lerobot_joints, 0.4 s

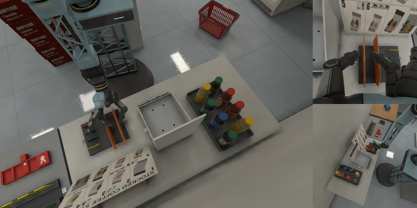R joints -1 42 -1 139 -3 -41 84, 640 7 142, 64 3 -77, 14 -99 8, 27, tips 0 -29 175, 30 123 157, 0 22 178, -30 123 157. Torso joints 593. Base. Camera 913 183 902, -38 5 -93, 24 97 -4
{"j1.pos": -1.2, "j2.pos": 41.9, "j3.pos": -1.2, "j4.pos": 139.0, "j5.pos": -2.9, "j6.pos": -40.8, "j7.pos": 83.8, "grip.pos": 18, "thumb_x.pos": 0.0, "thumb_y.pos": -28.7, "thumb_z.pos": 175.5, "index_x.pos": 30.3, "index_y.pos": 123.5, "index_z.pos": 157.3, "middle_x.pos": 0.0, "middle_y.pos": 22.0, "middle_z.pos": 177.7, "ring_x.pos": -30.3, "ring_y.pos": 123.5, "ring_z.pos": 157.3, "t1.pos": 593.5, "forward.pos": 0.0, "left.pos": 0.0, "turn_left.pos": 0.0}

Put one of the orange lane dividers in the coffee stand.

{"j1.pos": -1.7, "j2.pos": 42.8, "j3.pos": -1.9, "j4.pos": 138.8, "j5.pos": -3.3, "j6.pos": -41.7, "j7.pos": 84.4, "grip.pos": 16, "thumb_x.pos": 0.0, "thumb_y.pos": -25.5, "thumb_z.pos": 175.8, "index_x.pos": 30.3, "index_y.pos": 124.8, "index_z.pos": 157.5, "middle_x.pos": 0.0, "middle_y.pos": 24.0, "middle_z.pos": 177.8, "ring_x.pos": -30.3, "ring_y.pos": 124.8, "ring_z.pos": 157.5, "t1.pos": 592.4, "forward.pos": 0.1, "left.pos": 0.0, "turn_left.pos": 0.0}
